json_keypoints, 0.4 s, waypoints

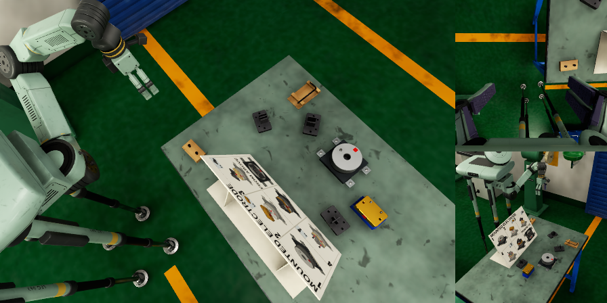R 566 15 230, 6 -8 -99, -18 -98 7, 120. Base. Camera 433 -593 949, 18 33 -93, 69 -72 -12
{"arm": {"points": [559.0, 24.9, 349.8, 578.5, 83.7, 225.5, 553.6, -53.7, 235.3]}, "base": [0.0, 0.0, 0.000]}

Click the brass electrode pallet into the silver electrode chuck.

{"arm": {"points": [559.3, 24.8, 349.5, 578.9, 83.5, 225.1, 554.0, -53.8, 235.1]}, "base": [38.4, 54.1, -0.102]}
